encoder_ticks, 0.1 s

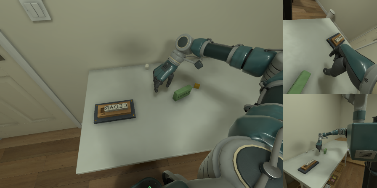R joints 82 79 -94 93 125 -73 -86, 437 -338 88, 0 -1 -100, -2 100 -1, 33, tips 15 14 125, 15 80 126, 6 43 74, -10 40 66, -21 39 59. Torso joints 662. Base. Head -29 52. Camera 118 -42 576, 54 -30 -79, -49 -87 0
2984,2947,982,3107,3471,1215,1066,33,15,14,125,15,80,126,6,43,74,-10,40,66,-21,39,59,662,0,0,2048,1715,2636

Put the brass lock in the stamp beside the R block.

2961,3026,997,3072,3485,1251,1101,33,15,14,125,15,80,126,6,43,74,-10,40,65,-21,39,60,662,0,0,2048,1716,2636
